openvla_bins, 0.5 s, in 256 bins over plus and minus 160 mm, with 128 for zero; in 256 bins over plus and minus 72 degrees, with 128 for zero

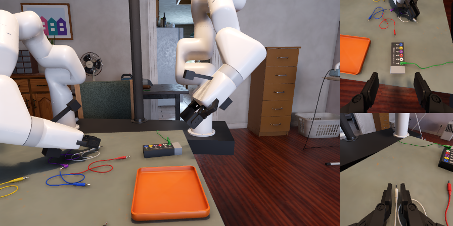R -243 87 681, 64 25 73, 71 16 -68, 15. L 60 13 651, -69 73 3, -21 -23 95, 66. Camera 1074, -1 -97 -24

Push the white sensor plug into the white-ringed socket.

128 132 129 128 128 128 22 128 128 128 128 128 128 190
